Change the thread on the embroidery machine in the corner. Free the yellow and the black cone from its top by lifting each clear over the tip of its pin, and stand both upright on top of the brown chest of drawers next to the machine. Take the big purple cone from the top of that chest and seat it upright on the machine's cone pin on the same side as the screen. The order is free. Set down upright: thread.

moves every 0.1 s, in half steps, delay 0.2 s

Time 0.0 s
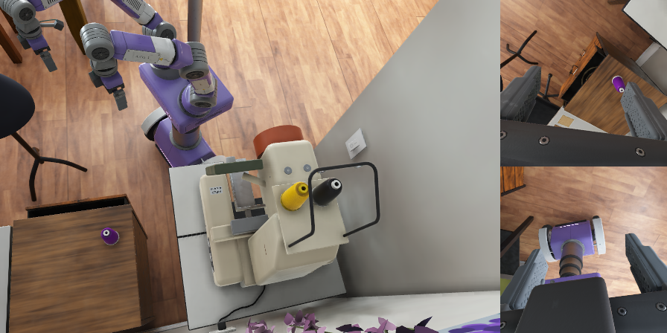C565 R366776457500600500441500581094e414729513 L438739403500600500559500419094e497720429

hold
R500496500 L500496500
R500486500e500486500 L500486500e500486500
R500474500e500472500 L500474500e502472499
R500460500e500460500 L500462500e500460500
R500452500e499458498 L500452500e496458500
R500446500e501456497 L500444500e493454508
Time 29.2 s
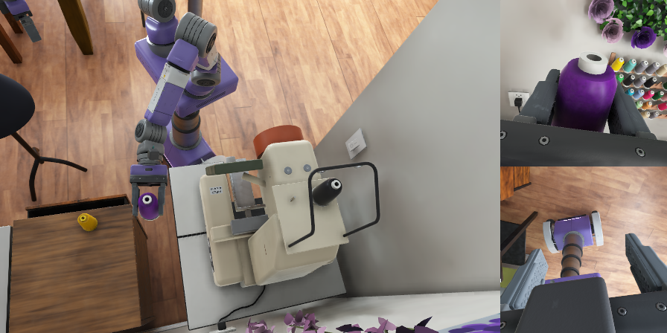C565 R366738457500600500441500581094e414691513 L477725306508509401400500492054e501684423

L563404499500490500500
L572412498499490498500
L581422500499490498500
L592430503499488498500e583530495
L600442506499488498500
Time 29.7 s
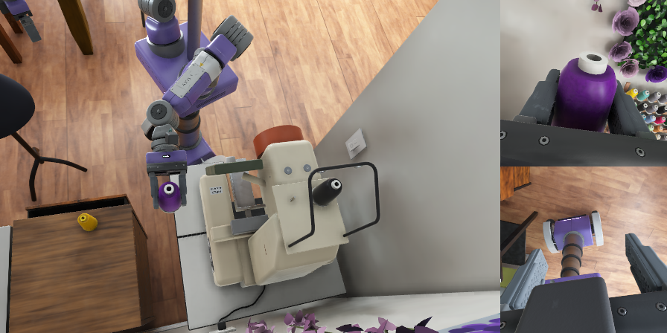C565 R366738457500600500441500581094e414691513 L493699305516509402401500483054e526685424

L605454506498490501500
L610468507498490501500
L613478508499490498500e558528515
L614488510499490498500e554528517
L614494510500490500500e551526519
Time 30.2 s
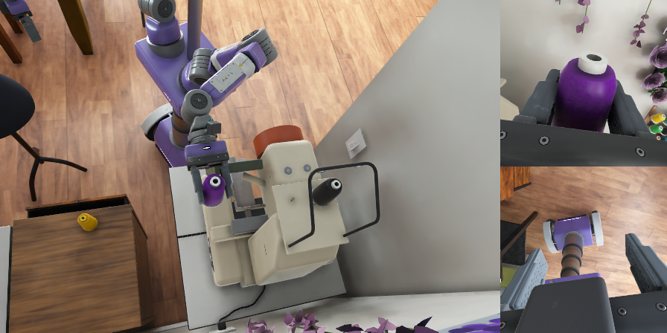C565 R366738457500600500441500581094e414691513 L520686306526509404403499474054e545692424

L614494510500490500500e544524520
L614494510500490500500e538522521
L614496510500490500500e534520521
L611496509500490500500e530520518
L597500508500490500500e525518514
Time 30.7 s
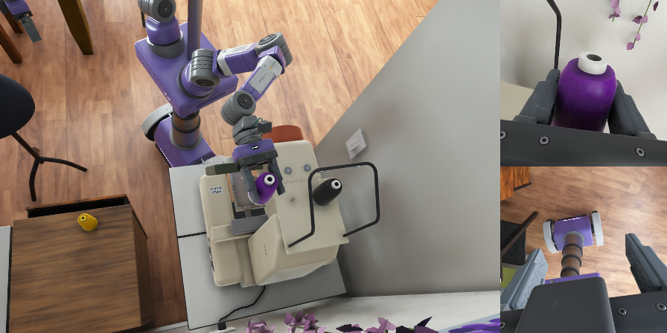C565 R366738457500600500441500581094e414691513 L551683309535509407406500465054e558699430

L576506507500492500500
L546518505
L520526503
L505520502
hold
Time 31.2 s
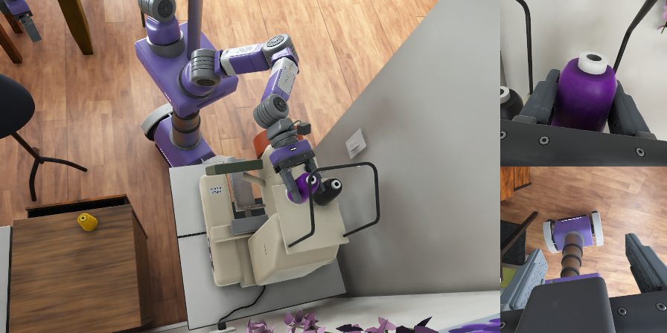C565 R366738457500600500441500581094e414691513 L574685310541509409409500459054e565704433

hold
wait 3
L497502499
L497506499
L498508501
L500510500
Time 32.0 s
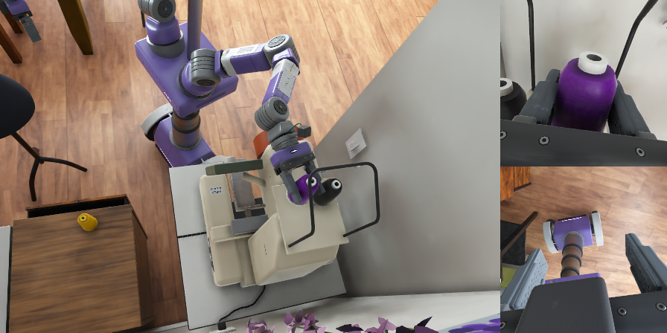C565 R366738457500600500441500581094e414691513 L574688310541509409409500459054e566704434

L500510500
L500512500
L501512502
L501512502
L500510500
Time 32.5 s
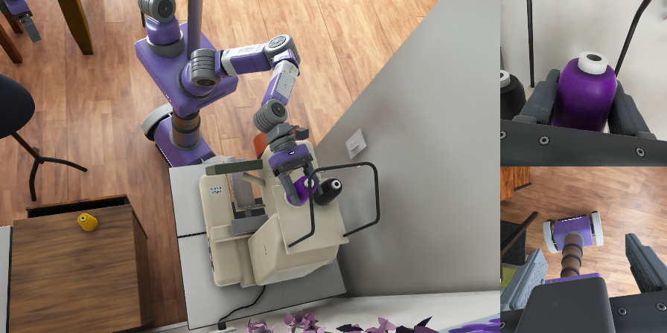C565 R366738457500600500441500581094e414691513 L574690310541509409409500459054e566705434

L500510500
L500510500e506510499
L500510500
L500510500
L500512500
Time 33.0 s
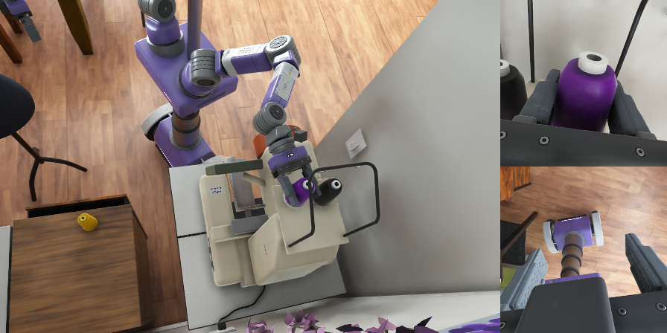C565 R366738457500600500441500581094e414691513 L574694311541509409409500459054e568706434

L500512500
L500510500
L500510500
L501512502
L501512502
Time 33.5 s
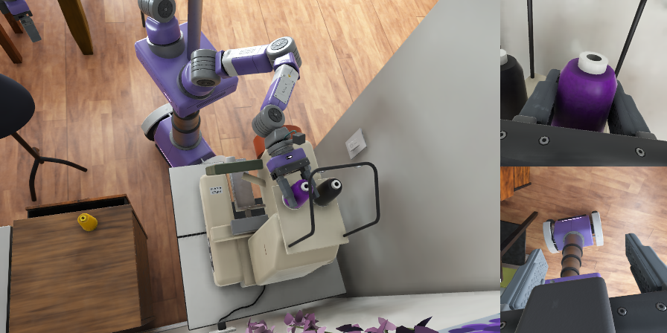C565 R366738457500600500441500581094e414691513 L574697310541509409409500459054e568708434

L500510500
L498510501
L498510501
L500510500
L500510500
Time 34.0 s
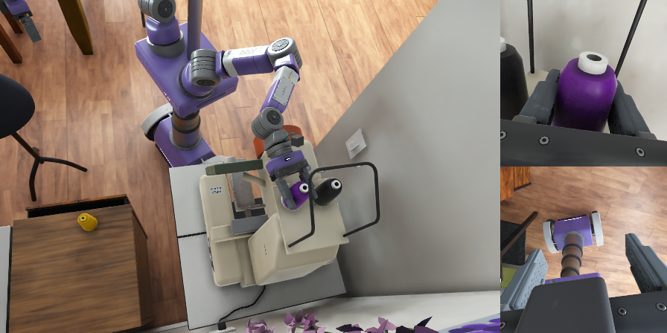C565 R366738457500600500441500581094e414691513 L574700310541509409409500459054e569709435

L500510500
L500512500
L500514500
L500500500
hold
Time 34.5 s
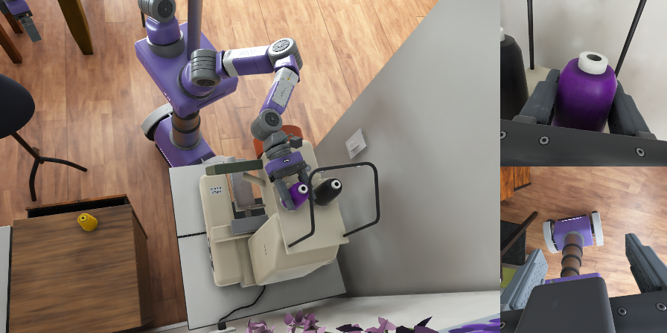C565 R366738457500600500441500581094e414691513 L574702310541508409409500459054e570709435

hold
hold
hold
hold
L500500500500500500522
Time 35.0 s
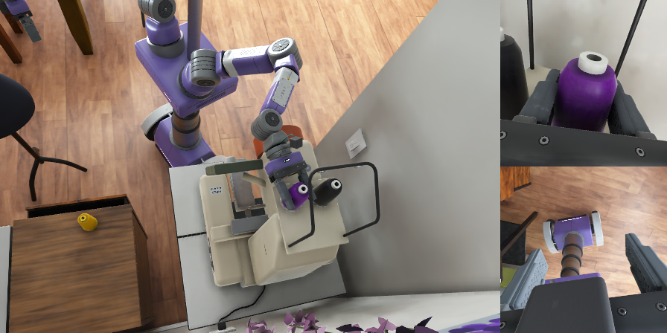C565 R366738457500600500441500581094e414691513 L574702310541509409409500459054e570709435

hold
hold
hold
hold
hold
L497498506
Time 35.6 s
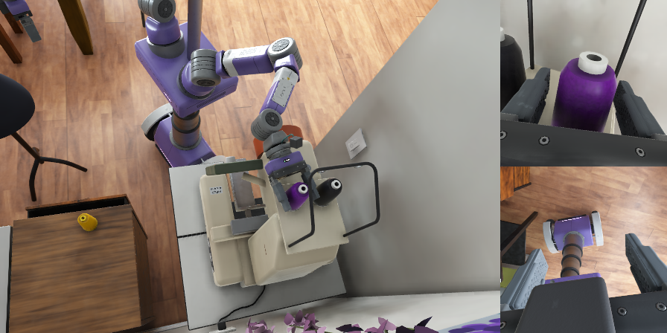C565 R366738457500600500441500581094e414691513 L574702310541509409409500459076e570709435

L491496521
L482492539
L474488561e508498545
L472486571e512502553
L479486568e511504551
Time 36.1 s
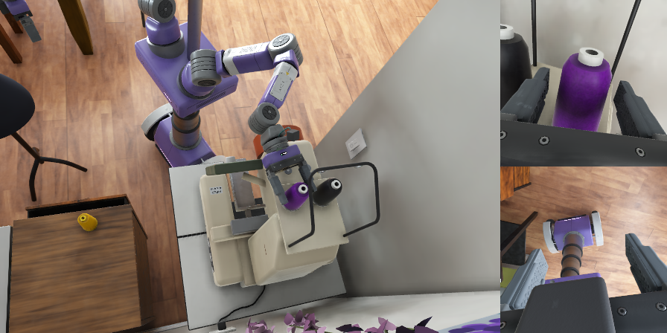C565 R366738457500600500441500581094e414691513 L571700316541509409409500459076e570708439

L501488554
L532490540
L559490530
L577490525498500501500e518524534
L577492521e517526527
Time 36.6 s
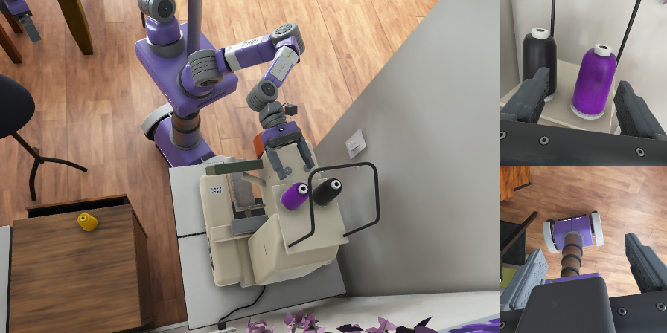C565 R366738457500600500441500581094e414691513 L572697331541509409409500459076e573710452

L559494514e510518519
L536496508e506508511
hold
hold
hold
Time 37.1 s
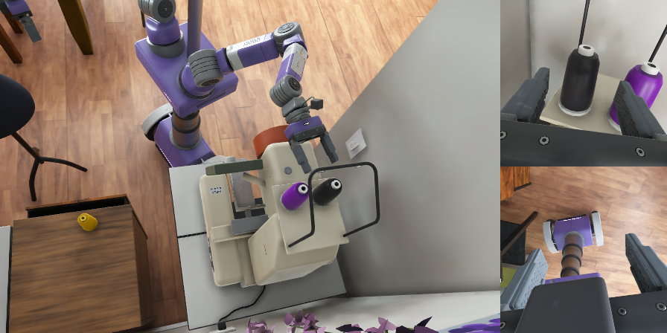C565 R366738457500600500441500581094e414691513 L587695335541509409409500459076e576714458

hold
L506508486
L514518467
L523524449
L526526439e506512447
L527522440e505514445
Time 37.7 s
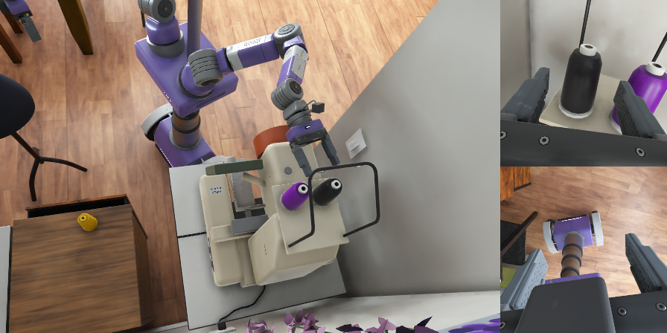C565 R366738457500600500441500581094e414691513 L589697332541509409409500459076e577715456

L524514447e501510450
L521506455e497506456
L517504464
L509502479
L503500494
